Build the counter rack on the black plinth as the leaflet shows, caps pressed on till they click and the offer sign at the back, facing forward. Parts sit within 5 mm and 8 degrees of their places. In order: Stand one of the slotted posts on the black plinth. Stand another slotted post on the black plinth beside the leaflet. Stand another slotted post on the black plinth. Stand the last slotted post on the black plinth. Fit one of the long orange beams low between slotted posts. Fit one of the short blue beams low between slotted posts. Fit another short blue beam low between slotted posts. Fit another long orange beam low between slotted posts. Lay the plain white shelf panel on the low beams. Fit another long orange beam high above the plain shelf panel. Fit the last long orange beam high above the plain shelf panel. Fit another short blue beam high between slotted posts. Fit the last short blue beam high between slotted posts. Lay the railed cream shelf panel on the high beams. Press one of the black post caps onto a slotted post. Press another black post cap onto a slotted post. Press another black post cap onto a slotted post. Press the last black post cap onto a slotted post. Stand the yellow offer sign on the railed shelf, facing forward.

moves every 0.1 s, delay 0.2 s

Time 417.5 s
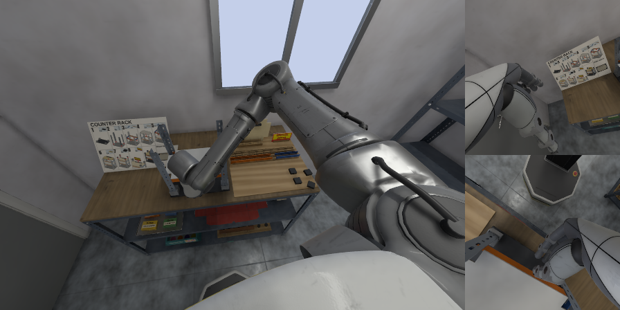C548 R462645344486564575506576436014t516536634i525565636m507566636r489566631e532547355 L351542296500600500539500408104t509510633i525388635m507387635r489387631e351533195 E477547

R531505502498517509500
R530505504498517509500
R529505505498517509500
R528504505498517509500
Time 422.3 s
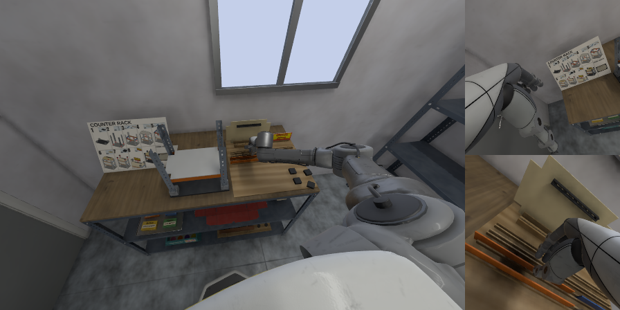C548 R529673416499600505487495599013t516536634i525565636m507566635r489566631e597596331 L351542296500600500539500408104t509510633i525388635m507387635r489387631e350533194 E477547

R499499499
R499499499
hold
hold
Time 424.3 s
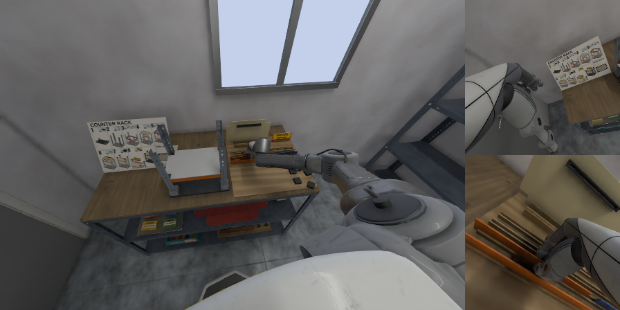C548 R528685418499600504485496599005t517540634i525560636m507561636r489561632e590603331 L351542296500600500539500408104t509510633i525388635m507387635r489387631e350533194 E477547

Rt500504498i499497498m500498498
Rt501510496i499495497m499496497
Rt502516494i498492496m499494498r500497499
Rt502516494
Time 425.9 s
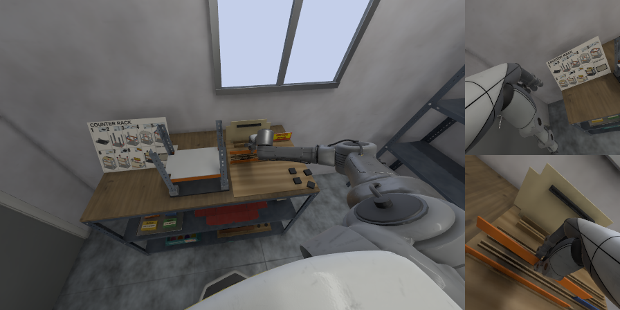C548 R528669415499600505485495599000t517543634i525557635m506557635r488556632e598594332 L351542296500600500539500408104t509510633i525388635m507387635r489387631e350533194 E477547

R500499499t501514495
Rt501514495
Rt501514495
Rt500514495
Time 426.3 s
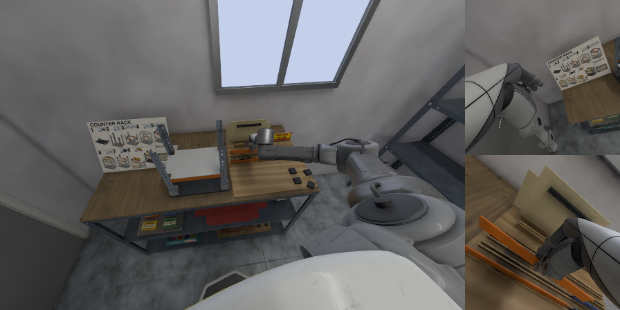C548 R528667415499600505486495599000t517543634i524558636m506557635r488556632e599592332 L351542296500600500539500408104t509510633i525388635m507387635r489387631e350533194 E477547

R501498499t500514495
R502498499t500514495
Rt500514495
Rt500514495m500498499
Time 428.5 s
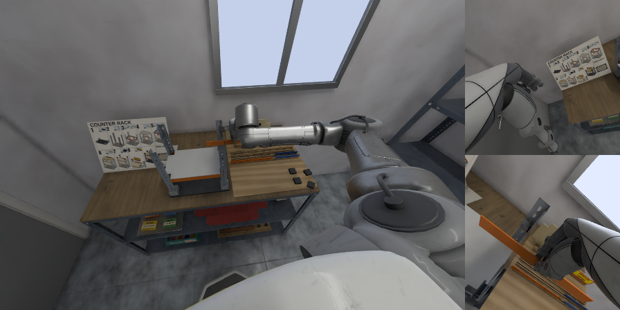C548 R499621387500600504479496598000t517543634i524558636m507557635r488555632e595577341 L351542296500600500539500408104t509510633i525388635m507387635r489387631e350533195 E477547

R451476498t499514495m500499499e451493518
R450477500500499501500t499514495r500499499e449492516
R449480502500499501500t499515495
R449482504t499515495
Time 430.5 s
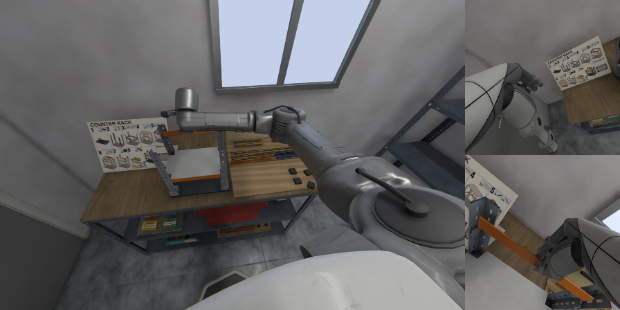C548 R449616398498600502478497597000t517543634i524558636m507558635r489556631e544576352 L351542296500600500539500408104t509510633i525388635m507387635r489387631e350533194 E477547

R502502508501500501500t498514495
R502503511501500502500t498514495
R501502510t498514495
R501503507t498514495
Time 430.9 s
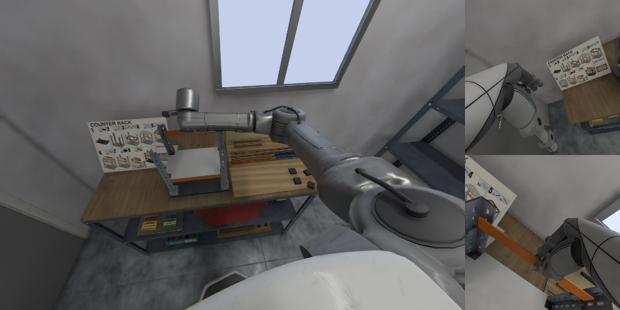C548 R450617400497600503478496597000t517543634i524558636m507558635r489556631e544576352 L351542296500600500539500408104t509510633i525388635m507387635r489387631e350533194 E477547

R501504503t498514495
R502507500t498514495
R502508499t498514495
R502508498t497514495
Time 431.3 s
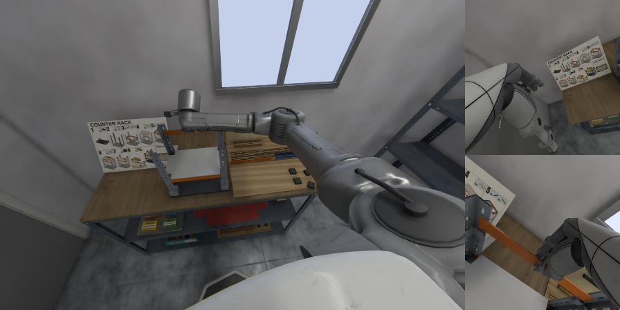C548 R449619403496600503478496597000t517543634i524558636m507558635r489556631e544577352 L351542296500600500539500408104t509510633i525388635m507387635r489387631e350533194 E477547

R502508497t497514495
R502506496t497514495e498501500
Rt497514495r500499499
Rt497514495
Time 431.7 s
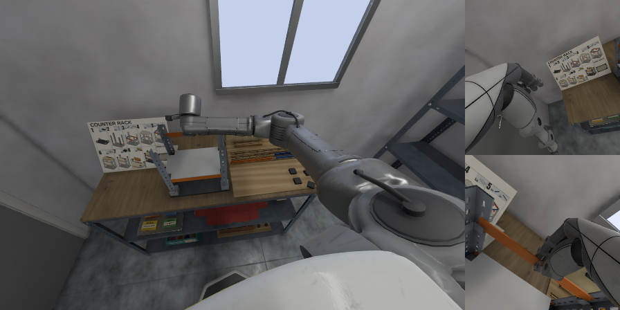C548 R449623402496600503478496597000t517543634i524558636m507558635r489556631e544579351 L351542296500600500539500408104t509510633i525388635m507387635r489387631e350533194 E477547

Rt497514495
Rt497514495
Rt497514495r500499500
Rt497514495
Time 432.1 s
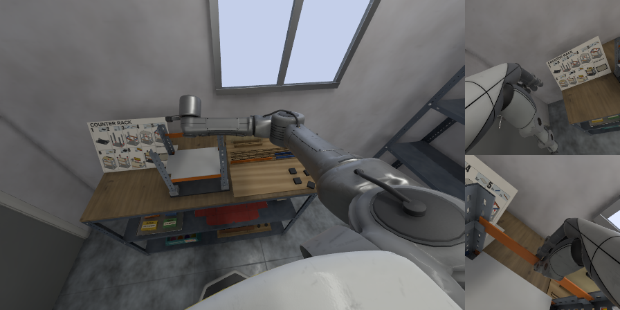C548 R449623402496600503478496597000t517543634i524558636m507558635r489556631e544579351 L351542296500600500539500408104t509510633i525388635m507387635r489387631e350533194 E477547

R503499500t497514495
Rt497514495
Rt497514495
Rt497514495
Rt497514495
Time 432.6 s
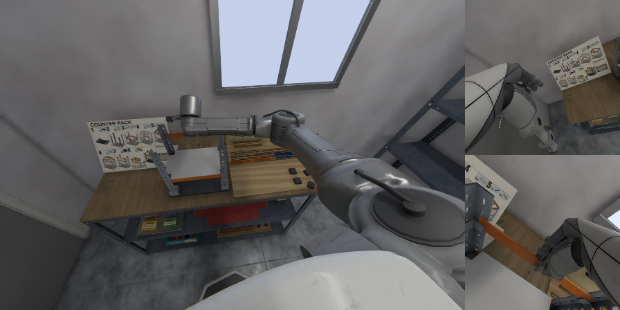C548 R450623402496600503478496597000t517543634i524558636m507558635r489556631e545579351 L351542296500600500539500408104t509510633i525388635m507387635r489387631e350533194 E477547

R502500499t497511496i499492497
Rt499504499i500497499m500499500r500499500
Rt500499500i500501500m500501500r500501500
hold
Rt500499500i499501500m500501500r500502500
Rm500502500
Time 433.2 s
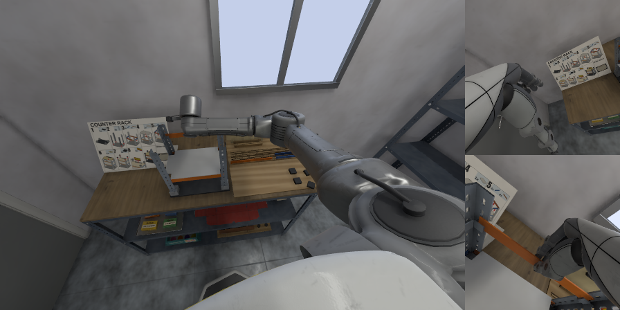C548 R450623402496600503478496597001t517542634i525559636m507558636r489557631e545579351 L351542296500600500539500408104t509510633i525388635m507387635r489387631e350533194 E477547

Rt500497500i500503500m500504500r500503500
Rt499493500i500507500m500507500r500508500
hold
Rt499497500
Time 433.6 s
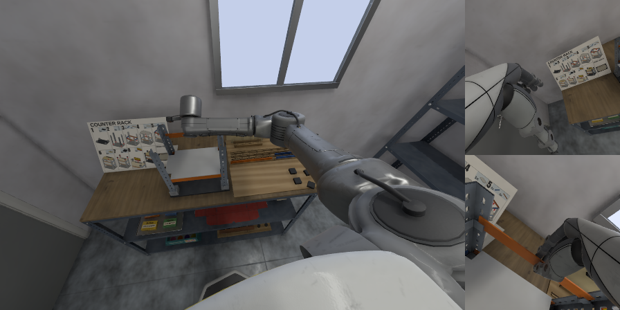C548 R450624402496600503478496597006t517539634i524561636m507562635r489560631e545579351 L351542296500600500539500408104t509510633i525388635m507387635r489387631e350533194 E477547

Ri501501499r500502500
hold
R501497499
R501489499
R502480498
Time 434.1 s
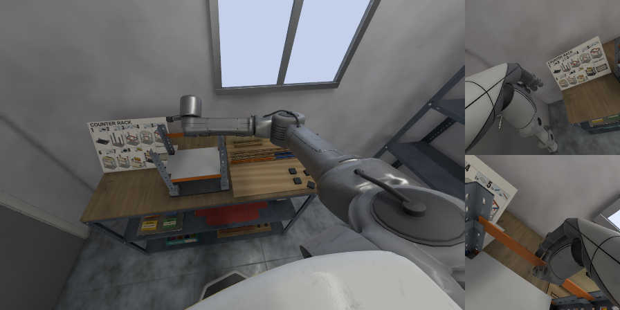C548 R450624402496600503478496597015t516535634i525566635m507566636r489567631e545579351 L351542296500600500539500408104t509510633i525388635m507387635r489387631e350533194 E477547

R502472496
R503470493
R506474490
R511482487500501500500t500501500m500499500r500499500
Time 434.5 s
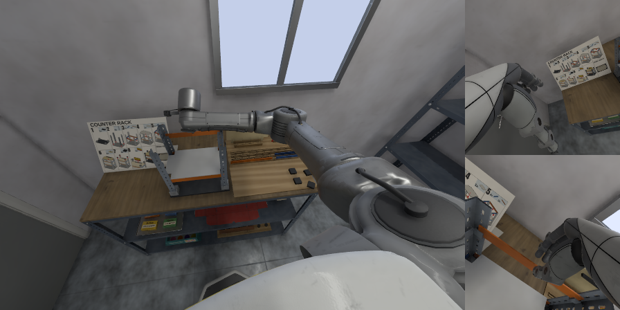C548 R450615401496600504478496597015t516535634i525566635m507566636r489567631e545576352 L351542296500600500539500408104t509510633i525388635m507387635r489387631e350533194 E477547

R521489481500501501500t500503499e520498501
R531494475499501501500t501507498i499497499m500497499e530500500
R542499473499501502500t500499500i500501500m500499500e541504497
R549504474499502502500t500502500i500499500m500499500
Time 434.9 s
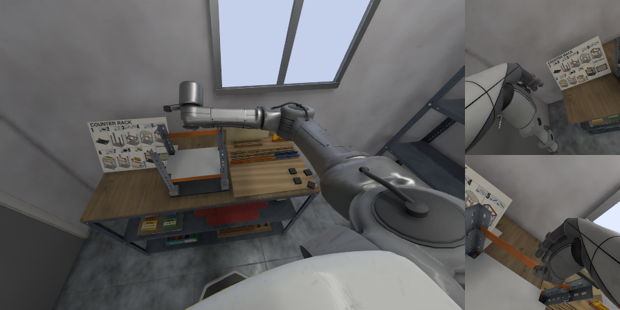C548 R456609395495600504479495598013t516537634i525566635m507565635r489566631e550574353 L351542296500600500539500408104t509510633i525388635m507387635r489387631e351533194 E477547

R553512479498502502500t500505499i500498500m500499500
R553518485498502502500t501509498i499495499m500498499
R552523492498502502500t499496501i500500501m500501500
R551527497498502501500
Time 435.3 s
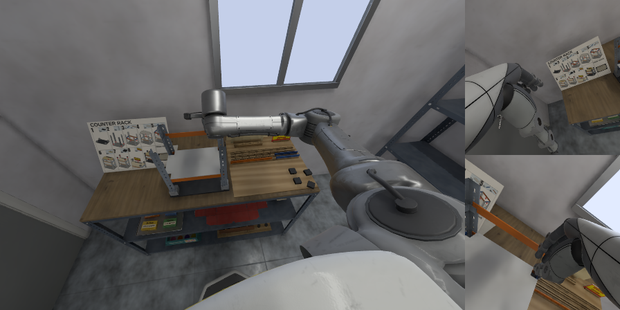C548 R474612386492600503482495598006t517542633i525564635m507564635r489566631e569577351 L351542296500600500539500408104t509510633i525388635m507387635r489387631e350533194 E477547

R550529502499502500500e545505480
R547531505499502500500e540503480
R545534509500502500500e535504480
R543536512500502499500
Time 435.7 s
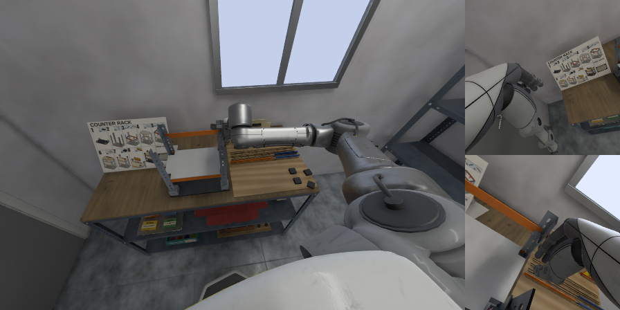C548 R494623385490600502484496599012t516537634i525565636m507565635r489566631e589581343 L351542296500600500539500408104t509510633i525388635m507387635r489387631e350533194 E477547

R540537516
R537538518500501498500
R535539519500501498500
R533540520501501497500
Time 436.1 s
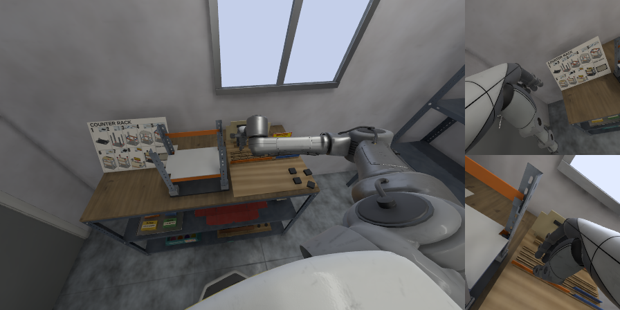C548 R511638391492600502486497599012t516536634i525565636m507565635r489566631e602582335 L351542296500600500539500408104t509510633i525388635m507387635r489387631e350533195 E477547

R530541521501500497500e501510494
R526543522500500497500e496512497
R521542522500500497500e491515499
R517541521501500497500e487519500
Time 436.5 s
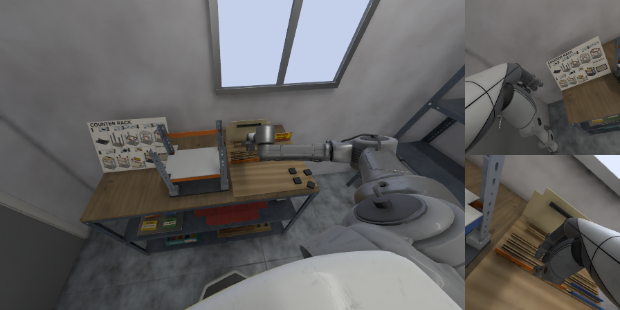C548 R522652399495600502487498599012t516536634i525565636m507565635r489566631e606586330 L351542296500600500539500408104t509510633i525388635m507387635r489387631e350533195 E477547

R511533517
R505525511501500499500
R501513505
R500505501
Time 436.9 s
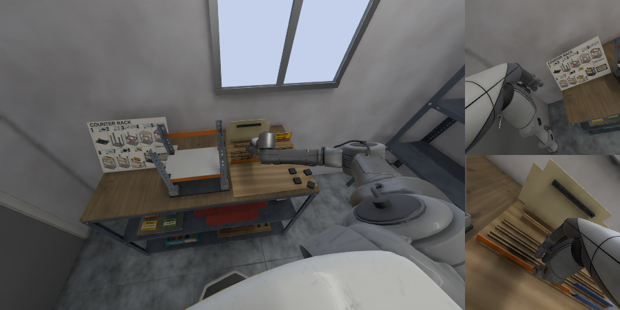C548 R530670408499600502486498599012t516536634i525565636m507565635r489566631e602592330 L351542296500600500539500408104t509510633i525388635m507387635r489387631e350533195 E477547

hold
R500499499
hold
hold
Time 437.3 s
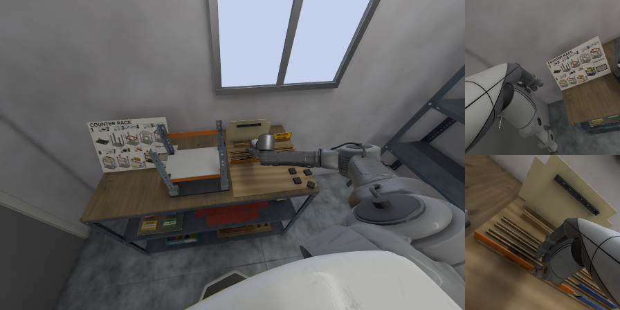C548 R530673409500600502486498599012t516536634i525565636m507565635r489566631e600595330 L351542296500600500539500408104t509510633i525388635m507387635r489387631e350533195 E477547

R499499500
hold
R499499499
hold
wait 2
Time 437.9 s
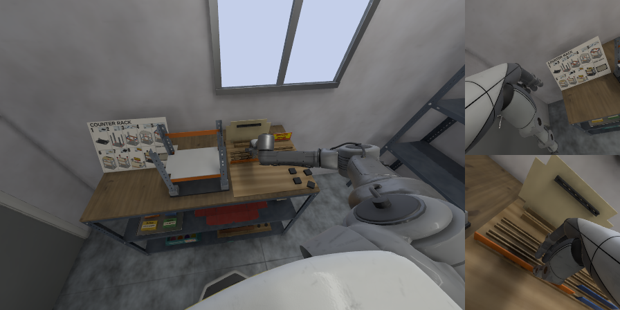C548 R530673409500600502486498599012t516536634i525565636m507565635r489566631e600595330 L351542296500600500539500408104t509510633i525388635m507387635r489387631e350533195 E477547

R501507501
R500515503501499500500
R500521503
R500521502
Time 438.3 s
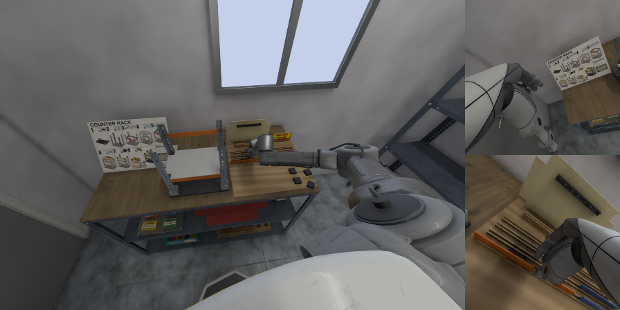C548 R529674410500600502486498599012t516536634i525565636m507565635r489566631e600595330 L351542296500600500539500408104t509510633i525388635m507387635r489387631e350533195 E477547

R500518501
R501514500
R501508499
hold
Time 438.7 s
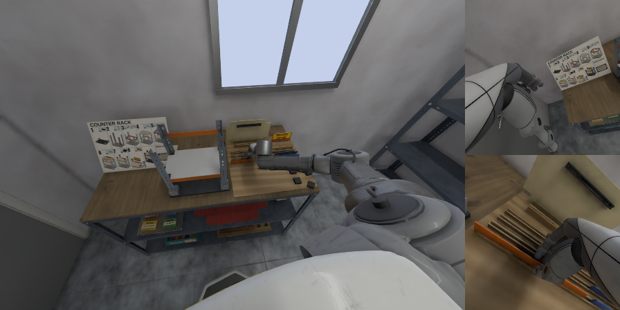C548 R529682411500600503485497599012t516536634i525565636m507565635r489566631e596601329 L351542296500600500539500408104t509510633i525388635m507387635r489387631e350533195 E477547

hold
R501499499t500502500i500497500m500498500r500499500
Rt501505500i500494500m500495500r500496500
Ri500494500r500496500
Rt501504500i500493499m500495500r500496500
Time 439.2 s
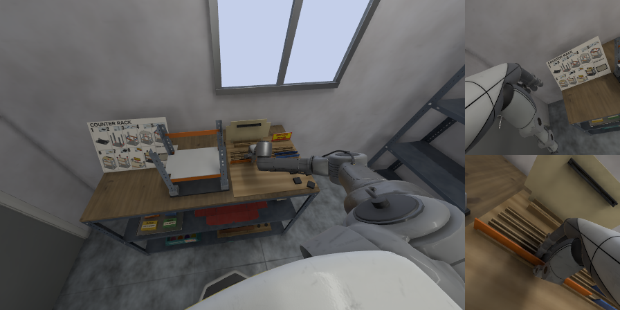C548 R529684411500600503486497599012t516536634i525564636m507564635r489566631e595602328 L351542296500600500539500408104t509510633i525388635m507387635r489387631e350533195 E477547

Rt501504500m500495500r500496500
Rt500502500i500498499m500500499r500496500
Rt500505498i499497499m499498498r500493500
Rt501511496i498493498m499496498r500494500
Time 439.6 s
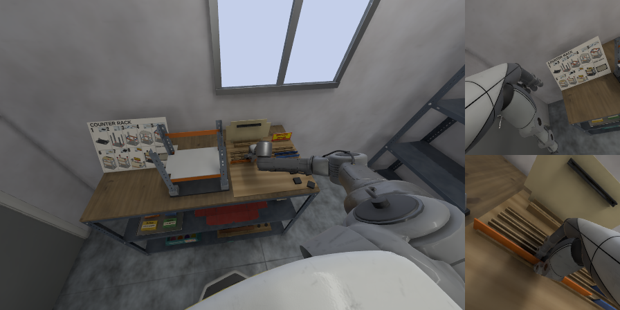C548 R529684411500600503486497599002t517541635i525558636m507560636r489560631e595602328 L351542296500600500539500408104t509510633i525388635m507387635r489387631e350533195 E477547

Rt501515494i498490496m500494498r500498499
R501498499t501515494i498491496r500496498
R501495499t501515494
R500488498t501514495m499494497r500497499e502492504
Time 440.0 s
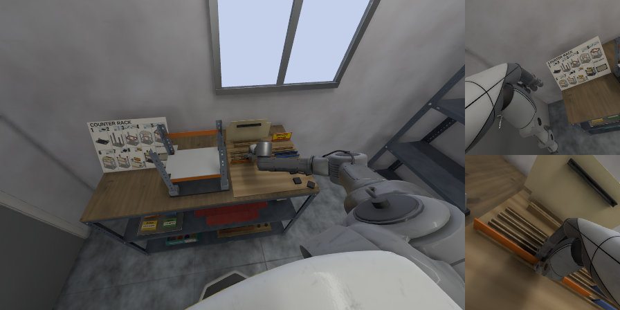C548 R529684411500600503485497599000t517542634i525557636m506560636r489557632e595602328 L351542296500600500539500408104t509510633i525388635m507387635r489387631e350533195 E477547

R500481498t501514495e505487505
R501473497t501515495m499497499r500496498
R501468495t501515495
R502466492t501515495m500498499r500498499
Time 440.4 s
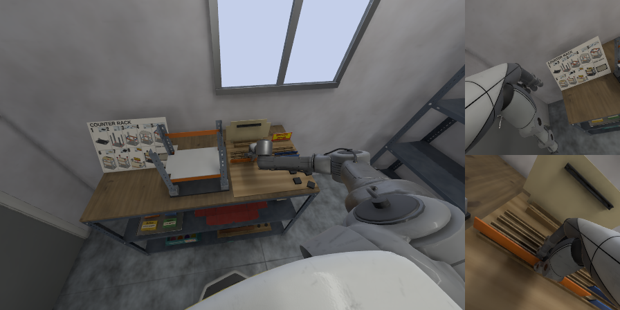C548 R529681410500600503485497599000t517542634i525557635m506557635r489557632e597599329 L351542296500600500539500408104t509510633i525388635m507387635r489387631e350533194 E477547

R502470490t501515495i498490497
R501481492t501515495
Rt500514495
Rt500514495
